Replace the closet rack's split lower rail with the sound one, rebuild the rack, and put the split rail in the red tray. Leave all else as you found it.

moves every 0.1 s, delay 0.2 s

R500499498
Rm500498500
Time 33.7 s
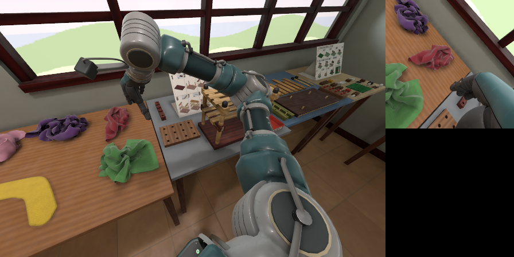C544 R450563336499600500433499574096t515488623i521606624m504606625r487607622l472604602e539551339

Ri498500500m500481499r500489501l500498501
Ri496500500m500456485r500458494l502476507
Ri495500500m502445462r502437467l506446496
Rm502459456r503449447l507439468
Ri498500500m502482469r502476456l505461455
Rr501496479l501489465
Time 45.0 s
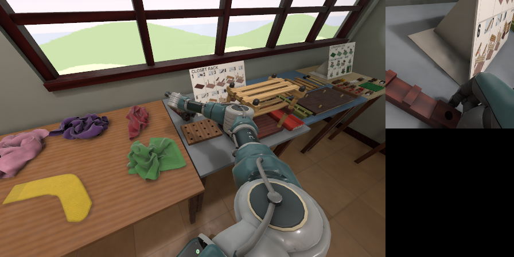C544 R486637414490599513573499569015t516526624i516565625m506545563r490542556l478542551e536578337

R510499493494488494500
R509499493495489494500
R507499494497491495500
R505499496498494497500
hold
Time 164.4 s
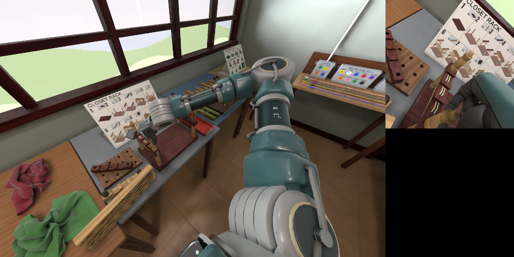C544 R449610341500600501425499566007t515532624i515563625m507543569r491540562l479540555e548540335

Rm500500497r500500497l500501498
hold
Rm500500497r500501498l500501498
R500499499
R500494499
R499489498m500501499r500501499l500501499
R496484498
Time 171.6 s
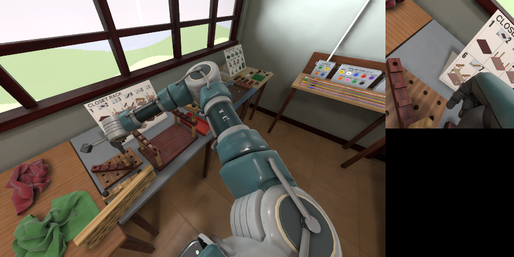C544 R410622342500600503425498566021t515522624i515572625m506543574r490540566l478539560e505543337

R511456531499500500500
R513463533
R513475533
R513489532
R511502526
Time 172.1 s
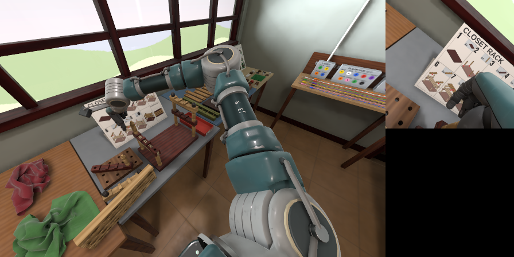C544 R414599357500600501425499566021t515522624i515572625m506543574r490540566l478539560e515534337

R507510516
R503510506
R501505500500500500500
hold
R500500498
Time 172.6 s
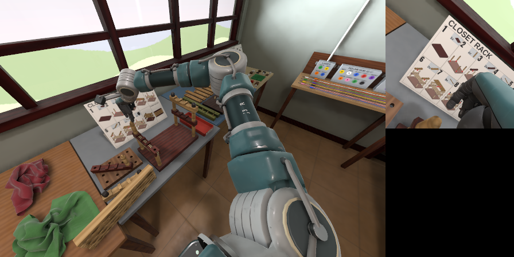C544 R419599368500600501425500566021t515522624i515572625m506543574r490540566l478539560e519537338

hold
hold
hold
R500505498t500502500i500498500e498500500
R500511498t500507499i500493499m500500499r500500498l501500499
R500518497t500502500i500498500m500500501r500500499l501500500
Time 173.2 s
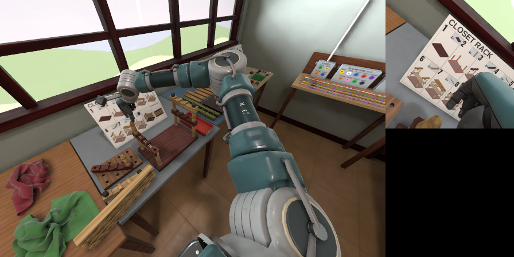C544 R419600369500600501425500566021t515522624i515572625m506543574r490540566l478539560e519537338

R500522497t500499500i500501500m500500501
R500520498r500500501
R500513498
R500506498
hold
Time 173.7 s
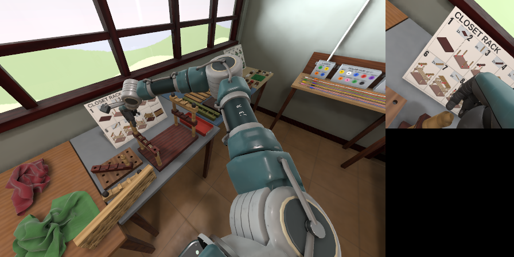C544 R419608368500600500425500566017t515524624i516570625m506543574r490540566l479539559e518541338

hold
hold
Rt500505500i499496500
hold
Ri500496500
Rt500504500i500495500
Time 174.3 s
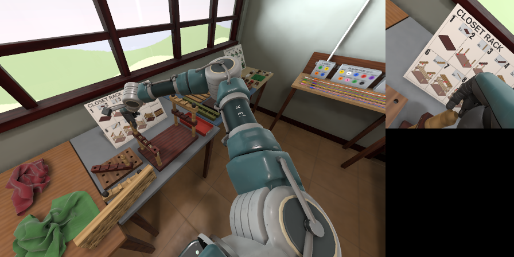C544 R419610368500600501425500566018t515524624i515570625m506543574r490540566l479539560e518541338

hold
Rt500503500i500495500
Rt500499500i500499500
Rt500505498i501494498m500500499r500500499l500500499
Rt501511497i502489497m500500497r500500497l500500497
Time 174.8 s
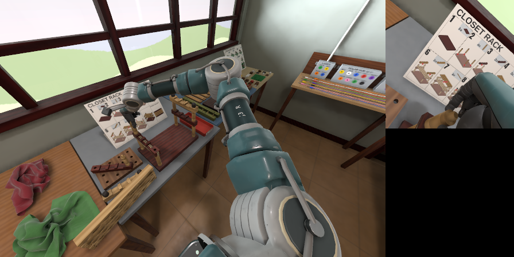C544 R419610368500600501425500566010t515529624i515564626m506543574r490540566l479539560e518541338

Rt501514496i502487496l501500497
Rm500500497r500500497
Rt501514496i502487496m500500497r500500497l501501497
Rm500500497
Rm500500497r500500497
Rm500500497r500501497l500500498
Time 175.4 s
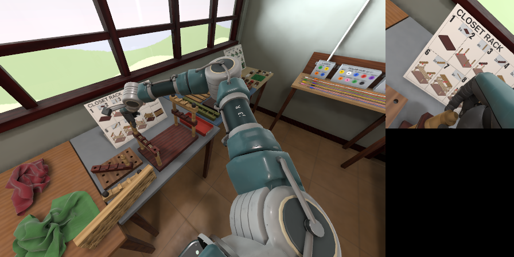C544 R419610368500600501425500566008t515531624i515562625m506544571r490540562l479539556e518541338

hold
Rm500500497r500501497l500500498
hold
R500496499m500500497r500501498l500501499
R500492498
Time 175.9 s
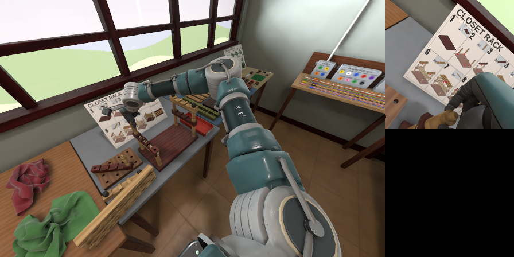C544 R419610368500600501425500566008t515531624i516562625m507544566r490541558l479540552e518541338

R499487497
R497484495t502513496m500501499r500501499l500501499
R491483491e493490497
R483485485
R473490478
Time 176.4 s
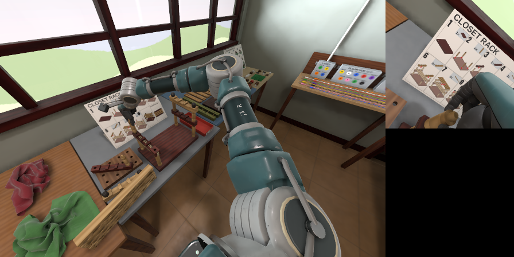C544 R418605367500600501425500566008t515531624i516562625m507544563r490542556l478541551e518540338

R465497472501500501500
R461506469e463501493
R460514468e458504491
R460519469e458510490
R461522469e458513488
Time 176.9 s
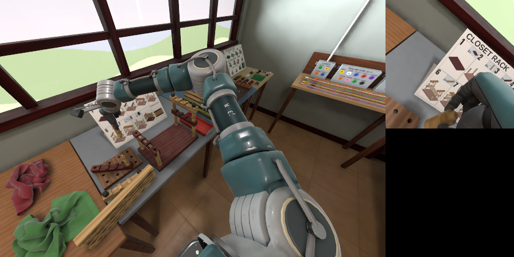C544 R403603356499600501425498566008t516531624i516562625m507545563r490543556l478542551e506537336

R462523470500500500500e459515486
R462525471e457517483
R462527473
R463530475
R467531478
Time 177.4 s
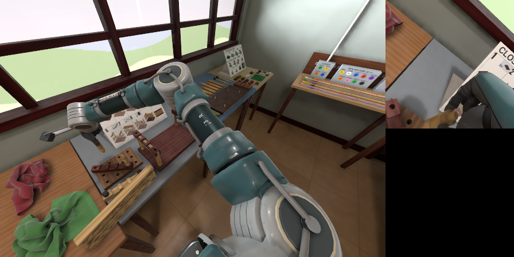C544 R383615341500600501425499566008t516531624i516562625m507545563r490543556l478542551e485542329

R472530483
R480526489
R489520494
R496513497e492508493
Re496503496
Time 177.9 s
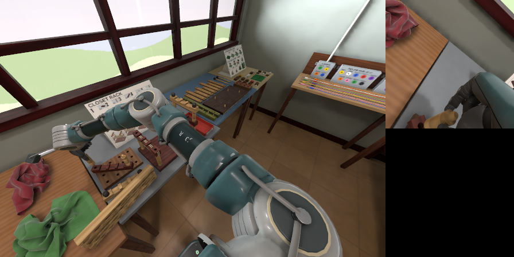C544 R370629334500600501425499566008t516531624i516562625m507545563r490543556l478542551e469555319

R500500498
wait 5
R501500499
hold
hold
hold
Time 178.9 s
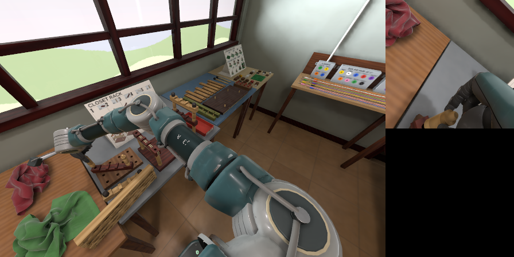C544 R368632333499600501425498566008t516531624i516562625m507545563r490543556l478542551e467557318

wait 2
R500501498501500500500
R500502498
R500503498502500499500
R500502498
R500503498
R501503498
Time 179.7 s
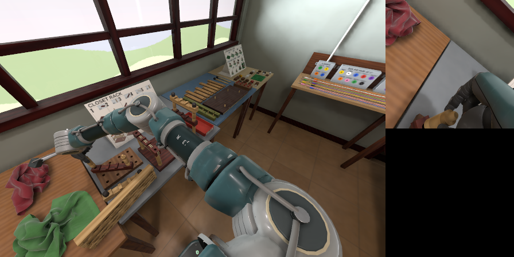C544 R368633333499600502425498566008t516531624i516562625m507545563r490543556l478542551e466557318

R501503499
R500502499
R500502499
R500502498
R501502498
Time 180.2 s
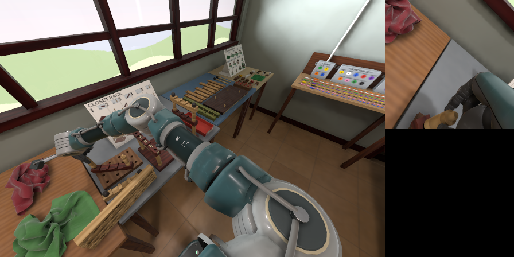C544 R368635333500600503425498566008t516531624i516562625m507545563r490543556l478542551e466558317

R501503498
R501504498
R500505499
R500504499
R500503499
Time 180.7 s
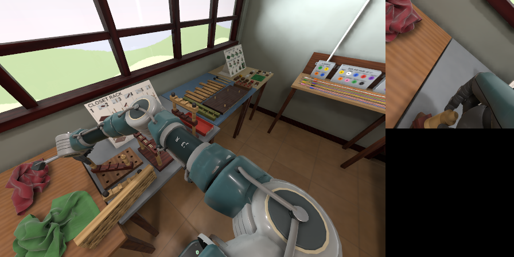C544 R368637333500600503425498566008t516531624i516562625m507545563r490543556l478542551e466559317

R501502498
hold
hold
hold
Rt501510498i501490497
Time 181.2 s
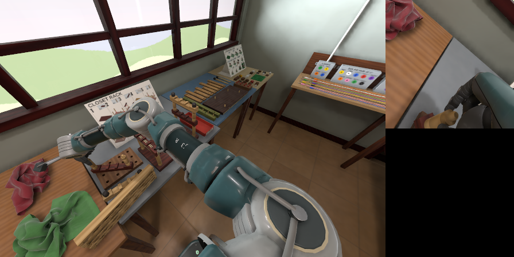C544 R368638333500600503425498566008t516531624i516563625m507545563r490543556l478542551e466560317

Rt500503499i500497499
Rt500499500i500501500
Rt500499500i500501500
Rt500498500i500502500
R500499499t500498500i500502500
Rt500494500i500506500m500500502r500499501l500499501
Rt500489500i500511500m500499506r500497503
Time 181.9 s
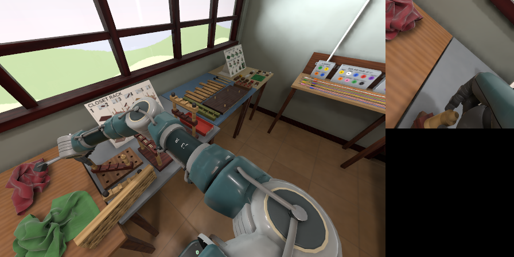C544 R368638333500600503425498566011t515529624i515565625m507545563r490543556l478542551e466560317

Ri500510500r500498506l500499504
Rt500493500m500500506
Rm500500506l501499506
Rr500500502
Rr500500502l501499504
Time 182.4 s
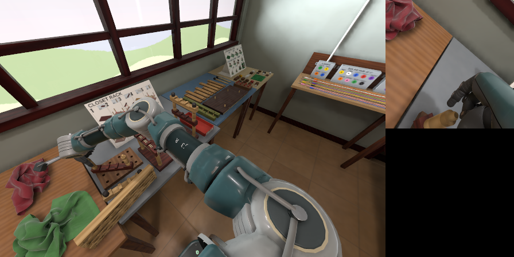C544 R368638333500600503425498566027t515518624i515576625m507544569r490540561l478540554e466560317

Rr500500502
Rr500500502
Rm500500501r500500502
R501498498
R501495498
R500490498
R500483498500499500500
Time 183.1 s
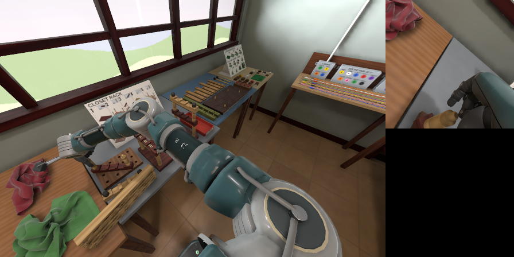C544 R368638333500600503425498566029t515516624i515577625m507544574r490540565l479539559e466560317

R500476495500497500500
R501469489500491500500e507481506
R502466482499486500500e509477507
R502467477499482499500
R502472474499480499500
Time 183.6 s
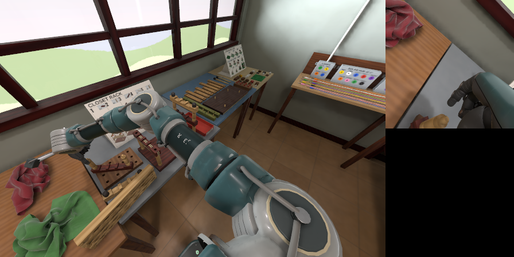C544 R368629331500600503422498562029t515516624i515577625m507544574r490540566l479539559e468555319

R501476473499479499500
R502480473499480499500
R501482472499480499500
R502484472499480499500
R502487472499480498500
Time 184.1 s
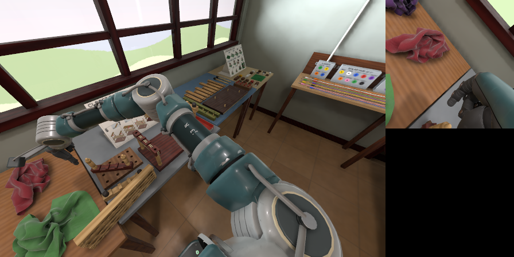C544 R369615319501600502406500533029t515516624i515577625m507544574r490540566l479539559e472547322

R502489472499480498500e498502499
R501491471500479499500e496503498
R501491471500479499500e495503497
R502493470500480498500e494506496
R502493470500480498500
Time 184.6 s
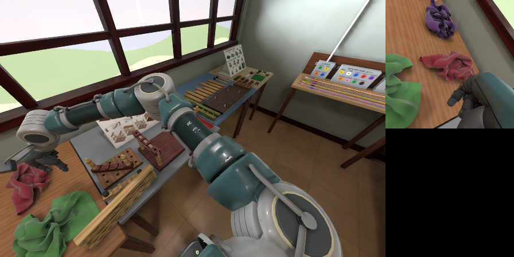C544 R370609306503600502400503498029t515516624i515577625m507544574r490540566l479539559e473547322

R502494470500480498500
R502494470500480499500
R502495469500480499500
R503496467500480498500
R503497465500480498500
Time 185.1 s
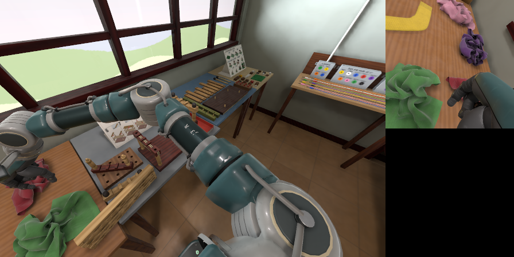C544 R371606291505600504407506464029t515516624i515577625m507544574r490540566l479539559e470550320

R503499464500480498500e485505486
R503500464500482499500
R503501466501484499500
R503502472501488499500
R502502479500492499500
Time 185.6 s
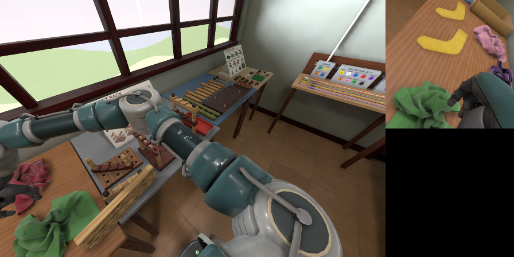C544 R373605275507600506425509434029t515516624i515577625m507544574r490540566l479539559e464552315

R502501488500496500500
hold
hold
hold
hold
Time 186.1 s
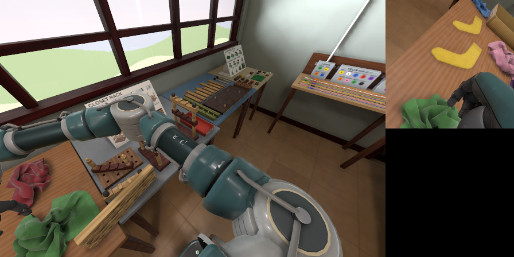C544 R373606266507599508435511425029t515516624i515577625m507544574r490540566l479539559e460554311

B500498500
B502493500
B503485500
B505477500
B507469500
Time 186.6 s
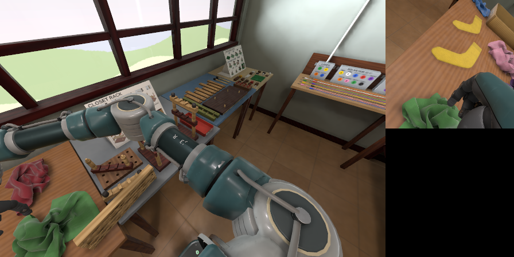C544 R374606266507599508434511425029t515516624i515577625m507544574r490540566l479539559e461554312

B509462500
B510455500
B511449499
B513444499
B514441500
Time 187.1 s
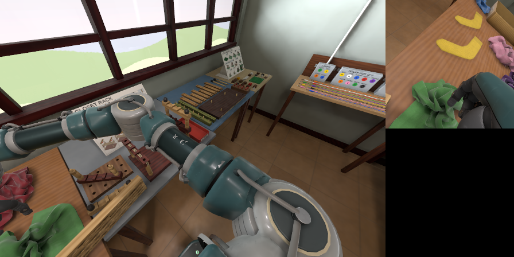C544 R374606266507599508434511425029t515516624i515577625m507544574r490540566l479539559e459554310

B514438500
B514436500
R501499499 B515434499
B515434500
B515435500
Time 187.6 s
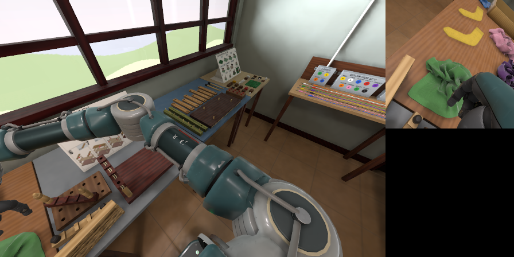C544 R373606266507599508434511425029t515516624i515577625m507544574r490540566l479539559e459554309

B514437500
B514441500
B513445500
B512449500
B510454499
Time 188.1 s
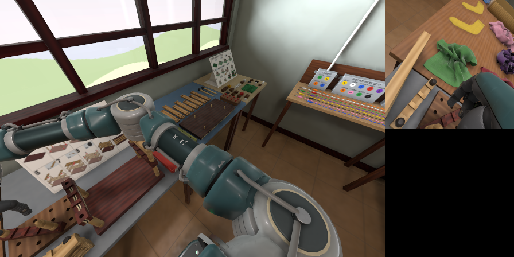C544 R373606266507599508434510425029t515516624i515577625m507544574r490540566l479539559e458554309

B508461499
B507469500
B506476500
B504484500
B502492500
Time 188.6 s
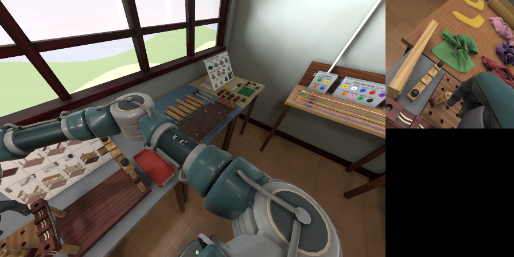C544 R373606266507599508434510425029t515516624i515577625m507544574r490540566l479539559e459554310

hold
hold
hold
hold
hold
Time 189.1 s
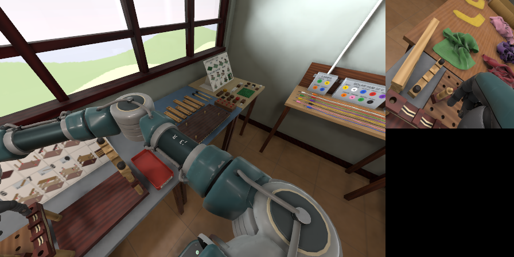C544 R373606266507599508434511425029t515516624i515577625m507544574r490540566l479539559e460554311

hold
hold
hold
R500506499
R500514499
R500524500
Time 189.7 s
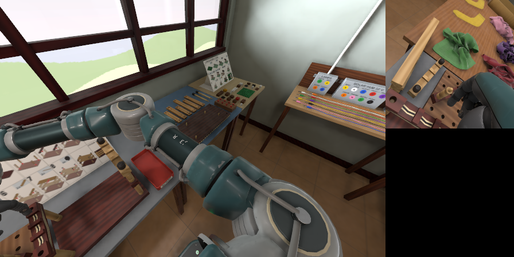C544 R373606266507599508434510425029t515516624i515577625m507544574r490540566l479539559e460554311

R500529500
R500527499
R501520498500501500500e501519499
R501510498e501516499
Re500509499
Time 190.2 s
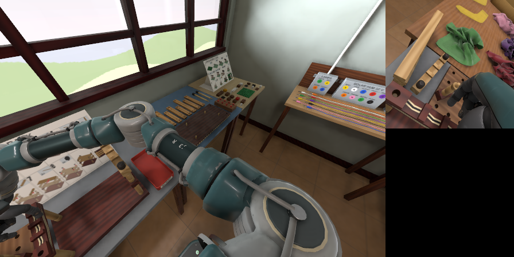C544 R373617266507599508434511425029t515516624i515577625m507544574r490540566l479539559e460560311

hold
R501500499
hold
R501503499t500502500i500498500
R501508499t500507499i500493499m500500498r500500499l500500499
R501515498t500502500i500498500m499500500r499500500l500500501
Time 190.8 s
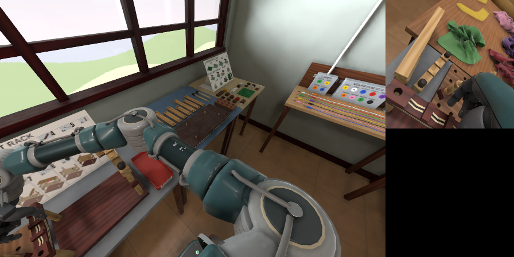C544 R373620266507599508434511426029t515516624i515577625m507544574r490540566l479539559e460564311

R500520497t500507499i500494499m500500499r500500499l500500499
R500520497501500501500t500498501i500503501m500500501r500500501l500500501
R501516498
R501509499
R501504499i500501500
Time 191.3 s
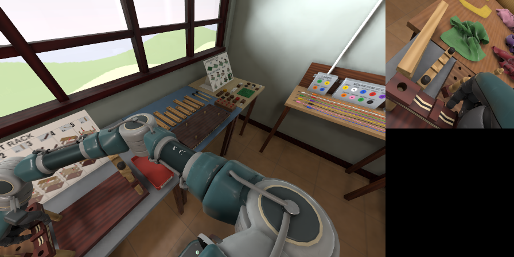C544 R373628266507599508434511426022t515521624i515573625m506544574r490540566l479539559e460569310

hold
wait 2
Rt500506500i500494500
hold
Ri500494500
Rt500505500i500494500
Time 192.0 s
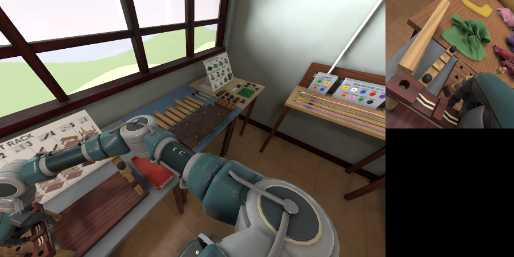C544 R373630266506599509434511426024t515520625i515574626m506544574r490540566l479539560e460570310

Rt500504500i500494500
Rt500500499i500498500
Rt500505498i500493498m500500499r500500499l500500499
Rt500511497i501488496m500500497r500500497l501500497
Rt501515496i502486495
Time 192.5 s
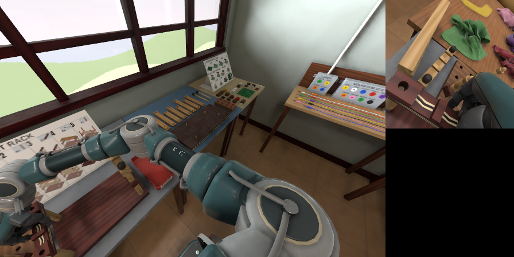C544 R373630266506599508434511426016t515525625i515568626m506544574r490540566l479539560e460570310

Ri502487496m500500497r500500497l501501497
Rt502515497m500500497r500500497l501500497
Rm500500497r500500497
Rm500500497r500500497l500500498
hold
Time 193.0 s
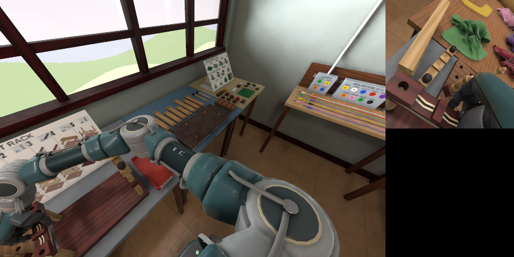C544 R373630266506599509434511426014t515526624i515566625m507544570r490540562l479540556e460570310

Rt501514496m500500497r500501497l500500498
hold
Ri502486496m500500497l500501498
R500499499
R500497499m500501498r499501499
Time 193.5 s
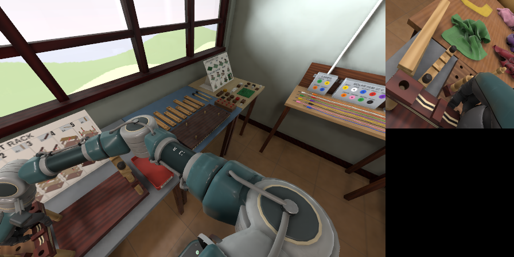C544 R373630266506599509434511426014t515526624i515566625m507544566r491541558l479539553e460570310

R501493499
R501490499t500514497m500501499l500501499
R501488500r500501499e499492501
R501487499e497490500
R501486499
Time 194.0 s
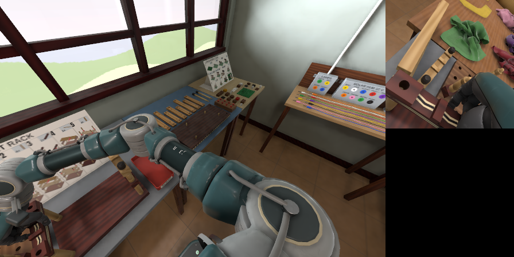C544 R373628266506599508434511426015t515526624i515566625m507545563r490541557l478541551e460569310

R501490499
R500494500
hold
hold
hold
